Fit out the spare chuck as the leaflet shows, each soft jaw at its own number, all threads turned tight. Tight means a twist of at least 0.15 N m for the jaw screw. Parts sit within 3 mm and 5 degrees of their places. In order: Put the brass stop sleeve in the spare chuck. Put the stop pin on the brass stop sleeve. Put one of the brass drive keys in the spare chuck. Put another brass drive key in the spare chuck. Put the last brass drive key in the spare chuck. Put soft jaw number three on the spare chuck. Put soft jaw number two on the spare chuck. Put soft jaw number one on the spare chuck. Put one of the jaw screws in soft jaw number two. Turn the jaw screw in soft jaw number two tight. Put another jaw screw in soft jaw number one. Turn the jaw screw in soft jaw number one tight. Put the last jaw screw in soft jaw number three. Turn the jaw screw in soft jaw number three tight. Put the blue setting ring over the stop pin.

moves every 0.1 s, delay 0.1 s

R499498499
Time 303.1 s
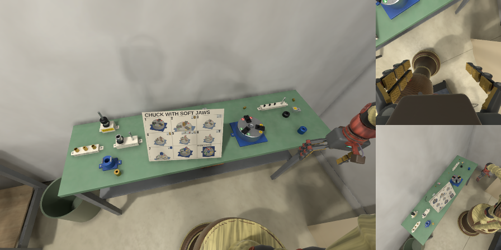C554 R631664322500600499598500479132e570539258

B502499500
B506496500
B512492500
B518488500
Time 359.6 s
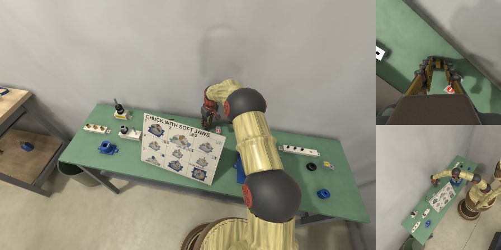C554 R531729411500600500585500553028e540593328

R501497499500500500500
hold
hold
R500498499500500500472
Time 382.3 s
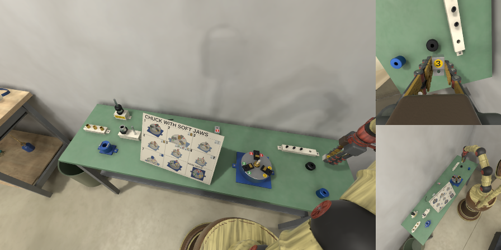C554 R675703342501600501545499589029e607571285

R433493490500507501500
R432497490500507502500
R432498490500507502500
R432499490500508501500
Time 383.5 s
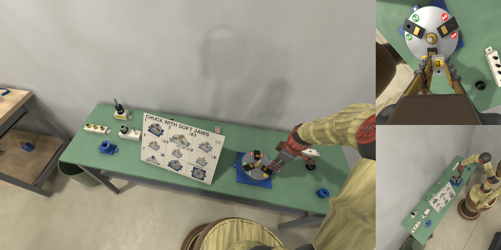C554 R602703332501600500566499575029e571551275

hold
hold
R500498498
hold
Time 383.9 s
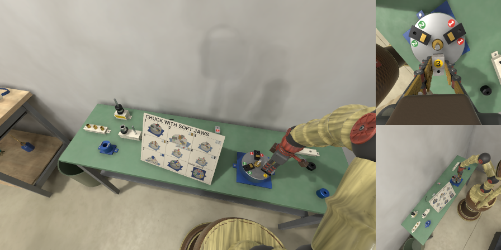C554 R599705331500600500566500575029e570552275

R499499499
R500501500500501500500
R500503500
R500503499
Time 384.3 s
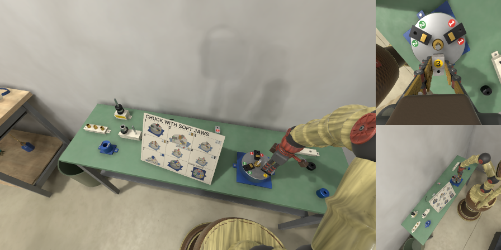C554 R599706332500600500567500575029e571552276

R499501499
R499500499
R499500499
R500502499
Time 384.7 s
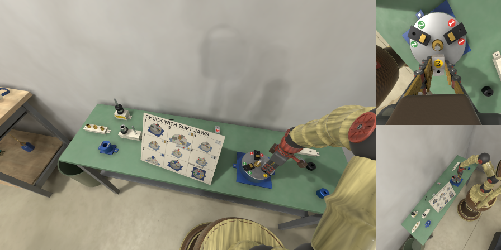C554 R599707332500600500567500575029e571553277

R500503499
R500504499
R500504499
hold
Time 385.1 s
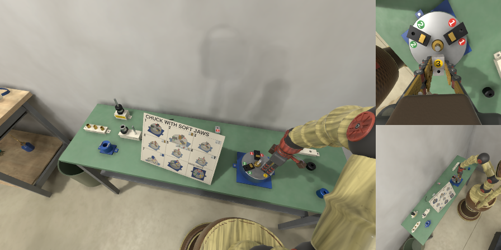C554 R599708332500600500567500574030e571553278

R500498499500500500500
hold
hold
hold
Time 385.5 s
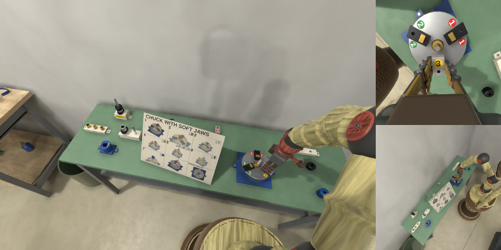C554 R599708332500600500567500575029e571553278

hold
hold
R500499499500500500518
hold
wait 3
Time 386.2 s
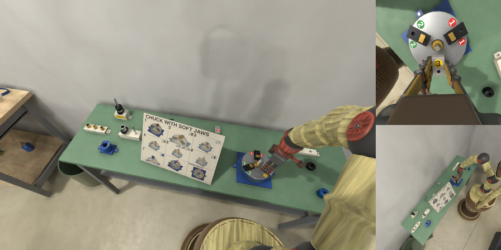C554 R599708332500600500567500575030e571553278

hold
hold
hold
R500497498
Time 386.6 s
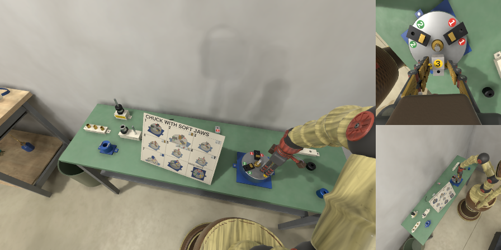C554 R599708332500600500567500575048e571553278

R500489498
R499480500
R494473505
R487473511500498500500
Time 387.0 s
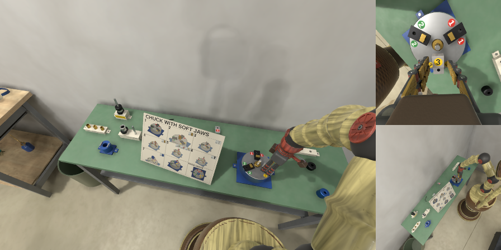C554 R599704332500600500567500575048e569550274

R474478525500497500500
R462483539500495500500
R453490547500494500500
R450494549500493501500
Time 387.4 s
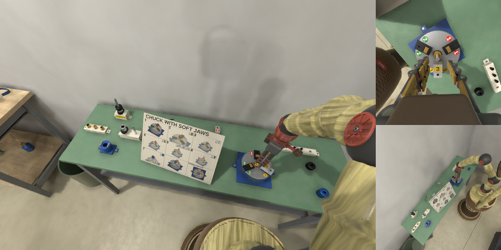C554 R588696344501600500563500578048e563550278

R449497548500492501500
R449498547501491501500
R448498545501491501500
R446499543501490501500
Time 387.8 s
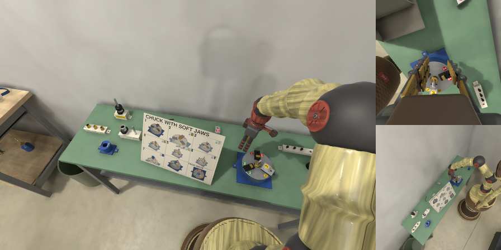C554 R568695363501600500554500584048e556554288

R444499540501490501500
R442499538501490501500
R440499535501490502500
R439499532501490502500
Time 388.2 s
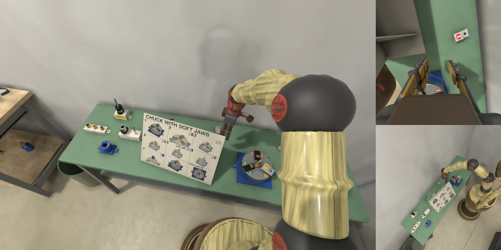C554 R546695379501600499542500591048e546559298

R437498529501490501500
R436499526501491501500
R435501525501491501500
R436505523500491501500
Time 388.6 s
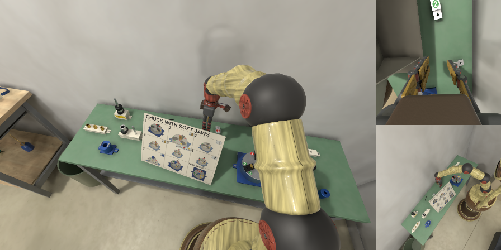C554 R521695390501600500530500595048e535566306

R437513522500492501500
R441523520501493501500
R453536515501494501500
R467544511501495501500
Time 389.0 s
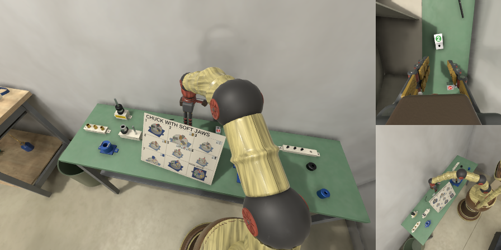C554 R496702399501600499520500598048e523578315

R484542505501496501500
R495531502
R501515499
hold
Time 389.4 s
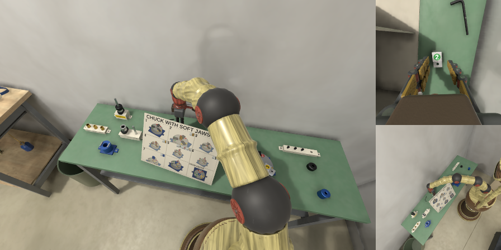C554 R490717401501600499515500599048e520587319

R501499498
hold
hold
hold
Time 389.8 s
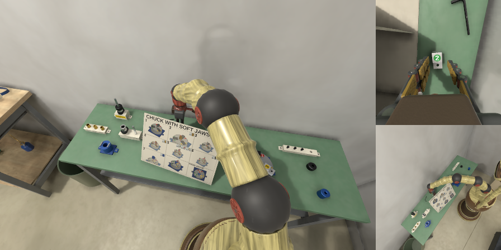C554 R490718401501600500515500599048e519587320

hold
R502498499
hold
R502498499
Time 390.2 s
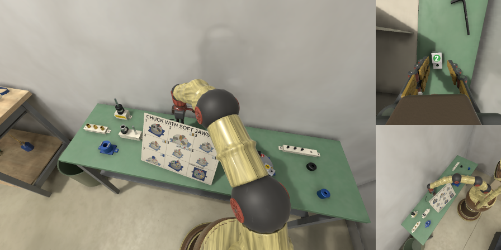C554 R490718402501600500515500599048e519587320

hold
hold
R500510496500499501500
R500521495
R500527494
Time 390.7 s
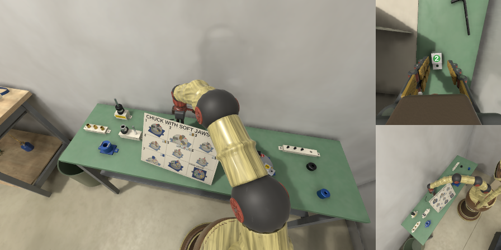C554 R490722401500600500515500599048e519589321

R500521499
R500511498
R501503498
R501497499
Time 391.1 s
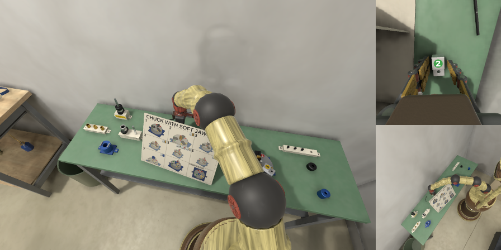C554 R490728400500600500514500599048e519592322

hold
hold
R501498499500500500470
hold
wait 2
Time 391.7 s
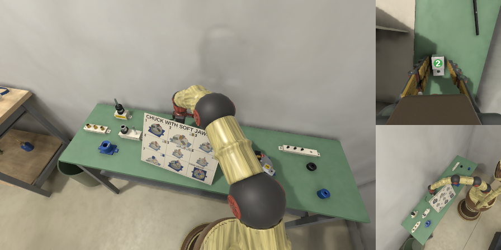C554 R490728400500600500514500599048e519593322

hold
hold
hold
hold
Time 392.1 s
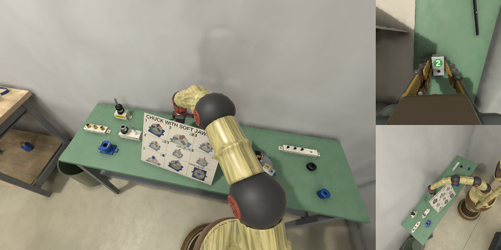C554 R490728400500600500514500599030e519593322

hold
hold
R500492498500501500500
R501482498500503500500
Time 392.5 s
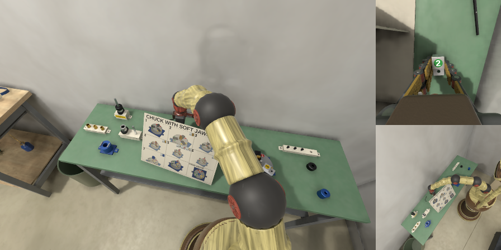C554 R490728400500600500515500599029e519592322

R503466499500507500500
R507451497500514500500
R514441496500521500500
R524438494500527500500
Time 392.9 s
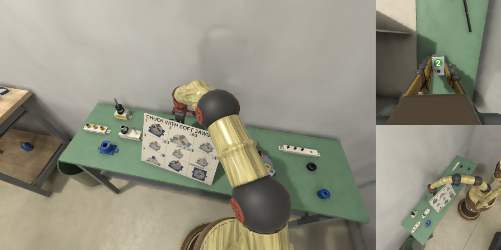C554 R492715400500600500528500596029e522581316

R537445492499531500500
R549455489499535500500
R558469487499537500500
R563481486499539500500
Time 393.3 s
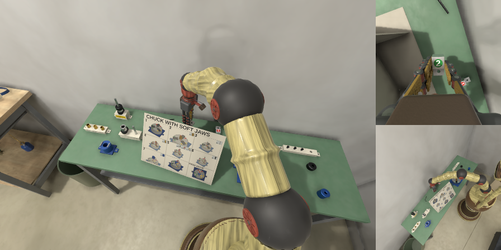C554 R507695397499600501566500575029e532568308

R563491484499539500500
R562497482499540500500
R559499478499539499500
R556498474499539499500
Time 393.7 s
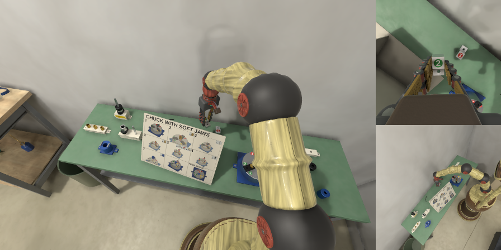C554 R530692391499600500595501530029e543562303

R553498470499539499500
R551498464499539500500
R548498459499539500500
R545498454499539499500
